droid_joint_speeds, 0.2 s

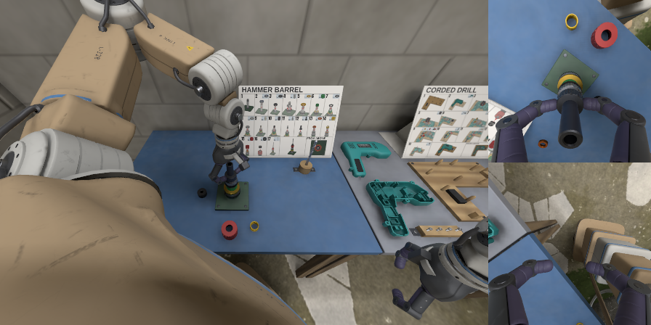R joints 112 18 -114 114 -66 11 -3, 342 -158 100, 0 0 -100, -99 -12 0, 46, tips 0 -32 130, 0 31 131. L joints 124 48 -123 137 -70 10 164, 284 302 122, 0 0 -100, -98 18 0, 31, tips 0 25 129, 0 -23 130. Torso joints 524. Base. Head 43 48. Camera 78 55 542, 49 46 -74, 68 -74 0

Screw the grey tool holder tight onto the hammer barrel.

[0.00, 0.00, 0.00, 0.00, 0.00, 0.00, 0.00, 0.64, 0.000, 0.000, 0.000, 0.000, 0.000, 0.000, 0.00, 0.01, 0.00, 0.00, 0.00, 0.00, -0.01, 0.87, 0.000, -0.016, -0.004, 0.000, 0.014, -0.008, 0.000, 0.000, 0.000, 0.00, 0.00, 0.00]
